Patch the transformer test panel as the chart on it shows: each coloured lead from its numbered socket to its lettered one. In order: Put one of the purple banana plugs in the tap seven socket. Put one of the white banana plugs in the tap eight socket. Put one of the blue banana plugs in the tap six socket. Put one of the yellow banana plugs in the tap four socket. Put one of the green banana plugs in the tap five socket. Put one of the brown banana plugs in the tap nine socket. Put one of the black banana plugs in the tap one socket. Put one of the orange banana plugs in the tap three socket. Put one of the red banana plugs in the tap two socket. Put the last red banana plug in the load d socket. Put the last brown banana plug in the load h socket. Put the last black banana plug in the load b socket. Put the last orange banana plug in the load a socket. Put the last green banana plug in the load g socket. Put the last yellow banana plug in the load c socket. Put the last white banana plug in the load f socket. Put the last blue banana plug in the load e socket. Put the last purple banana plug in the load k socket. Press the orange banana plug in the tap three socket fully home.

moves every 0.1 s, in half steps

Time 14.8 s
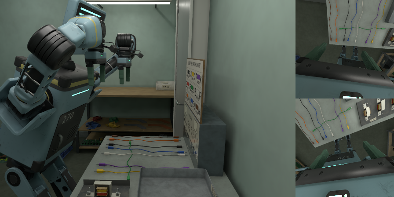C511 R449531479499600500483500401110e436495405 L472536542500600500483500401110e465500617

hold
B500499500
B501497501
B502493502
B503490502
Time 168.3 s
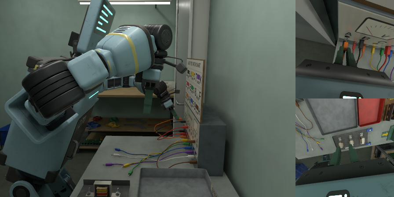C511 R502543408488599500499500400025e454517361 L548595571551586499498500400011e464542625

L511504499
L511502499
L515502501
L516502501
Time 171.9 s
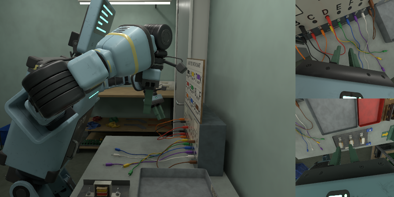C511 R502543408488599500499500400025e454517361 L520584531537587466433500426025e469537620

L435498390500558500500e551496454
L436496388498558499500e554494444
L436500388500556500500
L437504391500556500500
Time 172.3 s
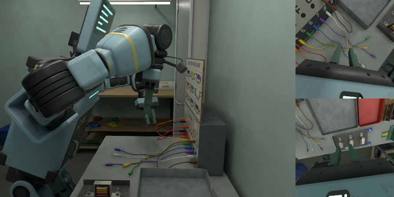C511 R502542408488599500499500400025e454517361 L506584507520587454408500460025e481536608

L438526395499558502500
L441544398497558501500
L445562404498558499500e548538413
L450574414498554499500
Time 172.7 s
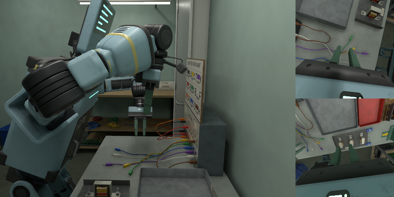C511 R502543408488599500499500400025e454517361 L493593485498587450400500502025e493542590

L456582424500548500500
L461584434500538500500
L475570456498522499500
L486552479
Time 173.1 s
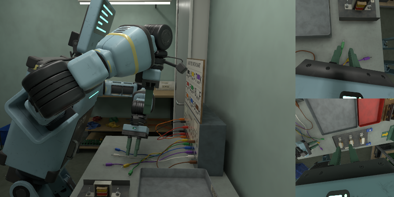C511 R502543408488599500499500400025e454517361 L485610471484587453405499530025e497554574

L496526492
L501508498500500500500
L500500500
hold
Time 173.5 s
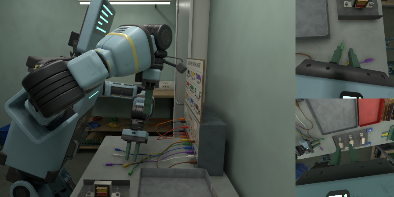C511 R502543408488599500499500400025e454517361 L484613470484586452405499531025e497556573

hold
hold
L506520496501498498500e503504492
L509540490e501514485
L506548487500498500500
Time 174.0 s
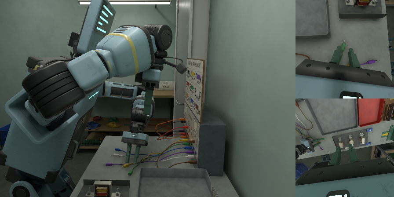C511 R502543408488599500499500400025e454518361 L485618469485587453405500530025e497557572

L503544491
L499534496
L501520498500498500475
L500508500
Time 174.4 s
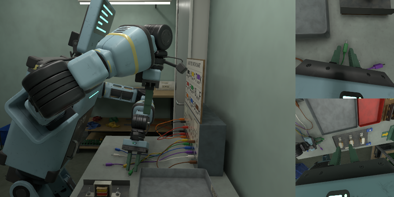C511 R502543408488599500499500400025e454517361 L486625468485587452404500529024e497562570

L500504500
hold
hold
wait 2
L500478500
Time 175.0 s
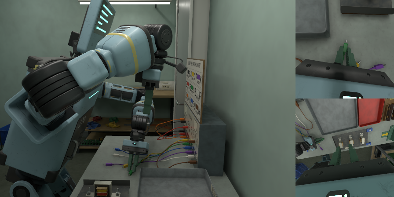C511 R502543408488599500499500400025e454517361 L486625468485587452404500529011e497562570

L502452501
L505418504501492498500e508448509
L512398508500480500500e507434517
L529390516500454500500e502428526
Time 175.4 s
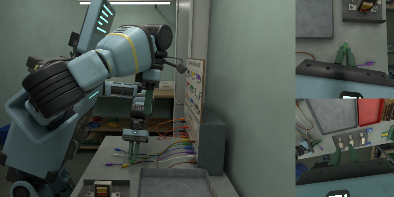C511 R502543408488599500499500400025e454518361 L487609469490587451402501522011e498552572

L542394525499430502500e496428530
L556400533499414502500
L565412538499406502500
L582438546500402500500
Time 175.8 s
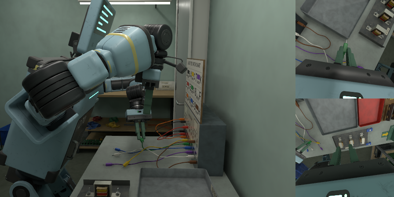C511 R502543408488599500499500400025e454518361 L498588475519586453407500463011e497538578

L596468553500402500500e495466503
L607490559499402502500e498480499
L610500562499404502500e501488490
L610508562500408500500e505496478
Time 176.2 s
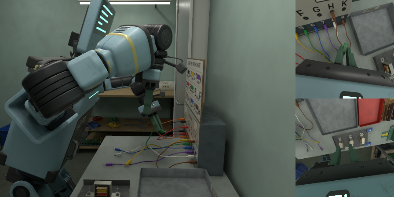C511 R502543408488599500499500400025e454517361 L520584487545586477454500411011e496533578

L608514557500414500500e508502471
L593542537500440500500
L573568516500472500500
L556556504
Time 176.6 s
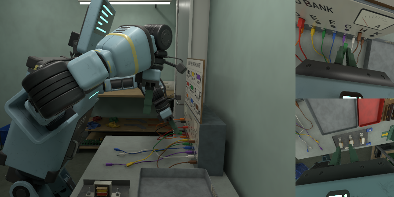C511 R502543408488599500499500400025e454517361 L540591496551586499497500400011e498537572

L542528501
L523508499
hold
L501500498
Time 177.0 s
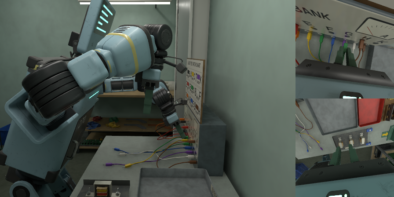C511 R502543408488599500499500400025e454517361 L546595496551586499497500400011e498540571

hold
hold
hold
hold
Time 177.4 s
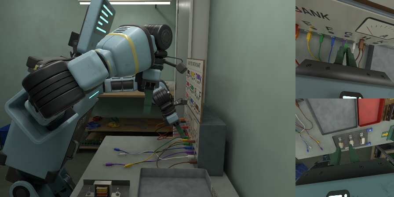C511 R502543408488599500499500400025e454517361 L546595496551586498497500400011e498540571

L506500500500498500500
L510500501
L513500500
L513500500
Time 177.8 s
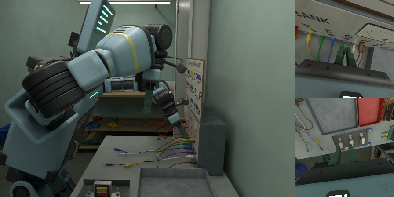C511 R502543408488599500499500400025e454517361 L548595496551586499498500400011e498540571

L511500499
L513502500
hold
hold
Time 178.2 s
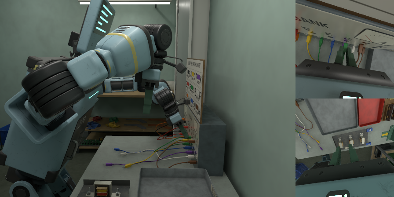C511 R502543408488599500499500400025e454517361 L549595496551586499498500400011e499540570

hold
L513504500
L521504499e501496492
L525504500
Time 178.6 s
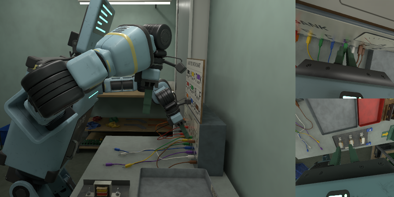C511 R501542408488599500499500400025e454517361 L551595496550586499498500400011e499540569

L532504500
L527504501
L523504501
L513504500
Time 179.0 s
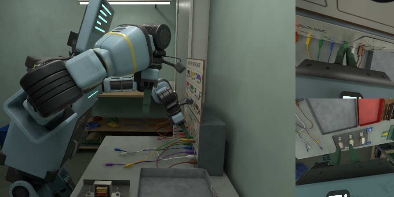C511 R501542408488599500499500400025e454517361 L551595496550587499498500400011e499540569

L502504501
L500502500
L500502500
L500502500
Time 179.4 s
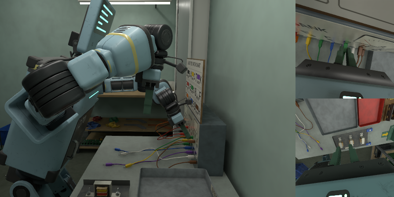C511 R502543408488599500499500400025e454517361 L551595496551586499498500400011e499540569

hold
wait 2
L500502500499500502511
hold
hold
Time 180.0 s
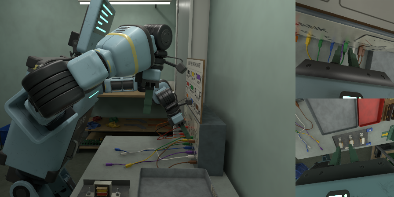C511 R502543408488599500499500400025e454517361 L551595496551586499498500400022e499540570

hold
L492490499
L477476501
L462460500501504498503
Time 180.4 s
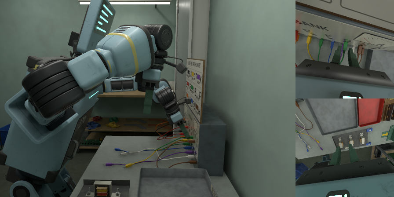C511 R502543408488599500499500400025e454517361 L549593496550586498498500400022e498539570

L450452498501510498500
L435458493500534500500e489472541
L420476488502570501500e482480560
L411490483502594501500
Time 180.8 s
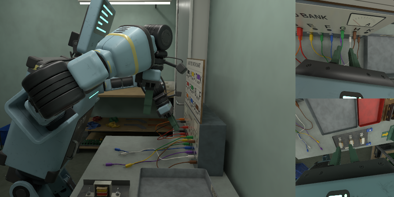C511 R502543408488599500499500400025e454518361 L536585494549586486471500404025e496534579

L406494479500602500500
L406498479500604500500
L408498480500602500500
L410498479500602500500e489514526
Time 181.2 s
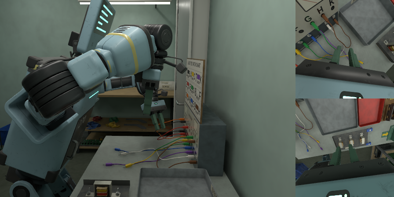C511 R502543408488599500499500400025e454517361 L516584490526587457414500450025e492537591

L414502480500600500500e497516509
L420512482500600500500
L428530482500600500500
L435548485500600500500
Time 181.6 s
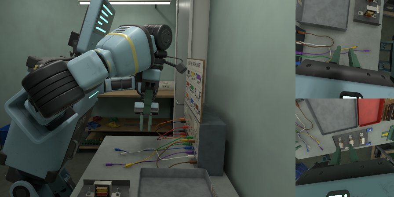C511 R502543408488599500499500400025e454517361 L498587487490587451402500521025e493543590

L439564486500602500500
L446576486500600500500e520554433
L447584487499590497500e517550430
L453584489499572497500e509546440
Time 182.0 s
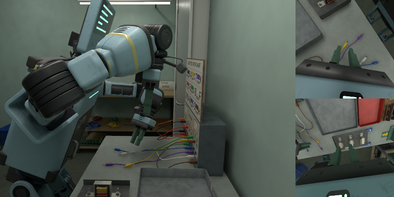C511 R502543408488599500499500400025e454517361 L486602484460587470440500580025e497555577

L468568494500542500500e504538463
L482548496500516500500e499524483
L492526499
L500506500
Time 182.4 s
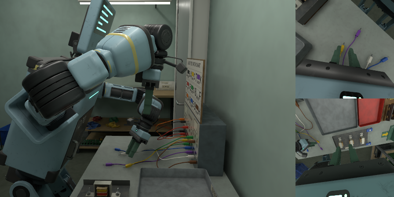C511 R502543408488599500499500400025e454517361 L481613483455586479457500590025e497561572

hold
hold
hold
L503510497502506494500
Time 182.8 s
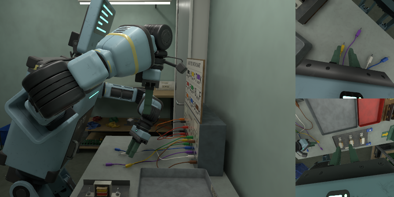C511 R502543408488599500499500400025e454517361 L481614483455587479457500590025e497561572

L509520492504514487500
L510532489506518483500
L510540489506520481500
L504540493504514487500
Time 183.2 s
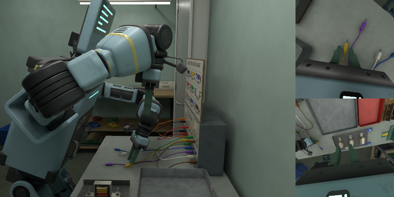C511 R502543408488599500499500400025e454517361 L483621481464592488469500595025e498561565

L499532496502506494500
L498524499
L500516500500500500475
L499508504
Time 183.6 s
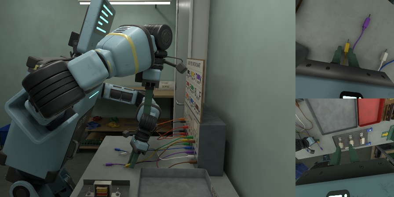C511 R502543408488599500499500400025e454517361 L483625481464593489471500596014e497563563

L497504508
hold
hold
hold
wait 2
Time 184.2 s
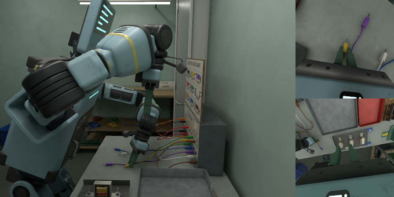C511 R502543408488599500499500400025e454517361 L483626481464593488470501596011e497564564

L499478502
L501450503502498501500e507468504
L508414509500488500500e506448519
L515394520499470502500e503442541
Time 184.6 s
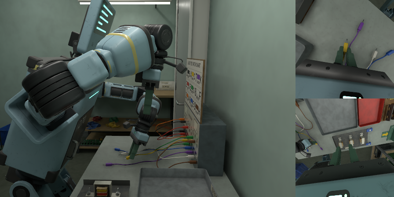C511 R502543408488599500499500400025e454517361 L484612483465593486464500593011e498558566

L529394539499440504500e491444579
L544408557498414506500e477452608
L553412564494402506500e463452618
L551420568494398506500e454454615
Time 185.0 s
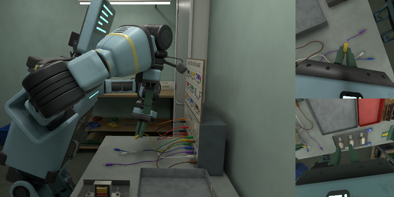C511 R502543408488599500499500400025e454517361 L493592495478591465416501554011e494546587

L556434571494398504500e447460605
L562452575495398503500e441468594
L568474581493398502500e438478585
L572490589494398500500
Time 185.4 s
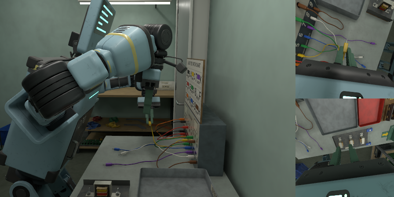C511 R502543408488599500499500400025e454518361 L507583511509589455402500481011e482539608

L573500591494398498500
L576500590494396498500
L577500591495396496500
L575502592496398494500e483494513
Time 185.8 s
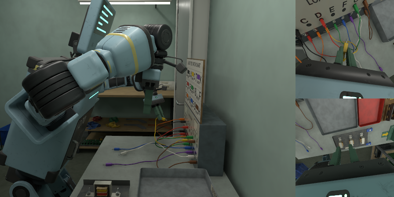C511 R502543408488599500499500400025e454518361 L524583531541587471442500419011e472539618

L577504591496398494500e497494501
L577514585497404495500e515500486
L572548557499434497500e523520482
L565572528501468498500e526532477
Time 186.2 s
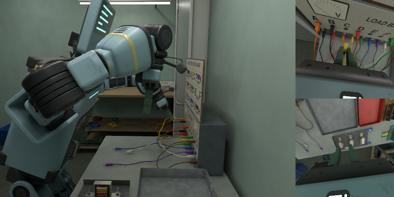C511 R502543408488599500499500400025e454518361 L539590546553585498495500400011e474540617

L554556507e521526482
L540528499500498500500e519512481
L522506497
L507502498
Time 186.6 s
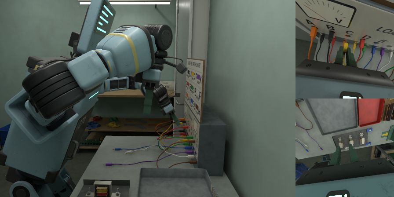C511 R502543408488599500499500400025e454518361 L547595546554584499498500400011e478543613

hold
hold
hold
L504504499
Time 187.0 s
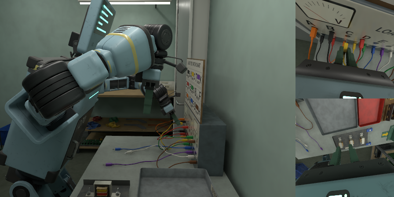C511 R502543408488599500499500400025e454518361 L547595546554584499498500400011e478543613

L509506499
L511504497
L513502498
L513500500
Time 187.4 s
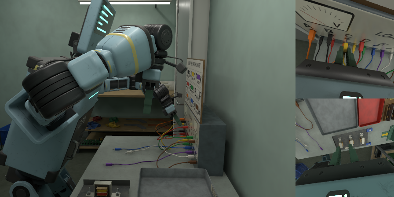C511 R502543408488599500499500400025e454518361 L549596546553584499498500400011e479544612

L511500499
hold
hold
hold
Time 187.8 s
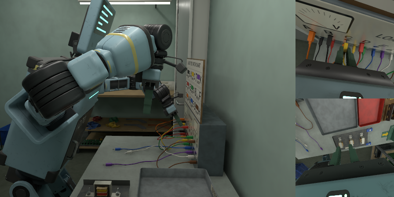C511 R502543408488599500499500400025e454518361 L550596546553585499498500400011e479544611

L513498500
L521498501
L528498499
L530500499
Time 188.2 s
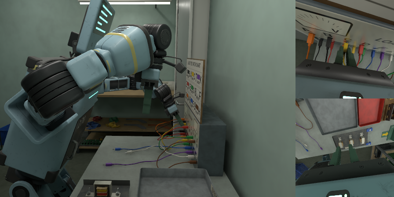C511 R501542408488599500499500400025e454518361 L552596546552586499498501400011e480544610

hold
hold
L508498501
L497498501
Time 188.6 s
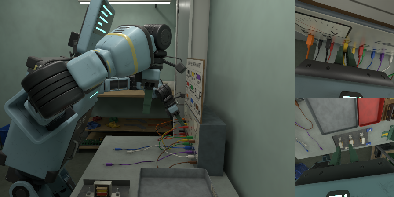C511 R502543408488599500499500400025e454518361 L553596546552585499498500400011e480544610

L496498501
hold
L496498499
hold
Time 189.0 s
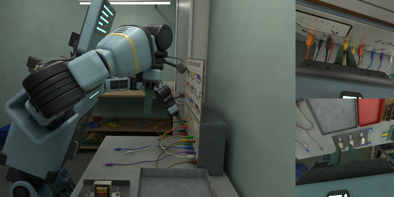C511 R502543408488599500499500400025e454518361 L553596546554584499498500400011e480544611

L496498499500500500511
hold
hold
L497498501
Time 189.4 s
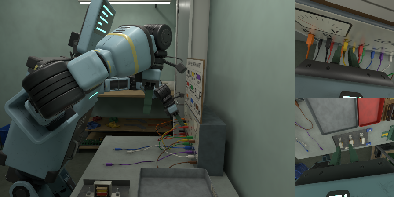C511 R502543408488599500499500400025e454518361 L552596545554584499498500400022e480544611

L497498501
L487486500
L473472499500502500503
L460458499500504500500e481476519
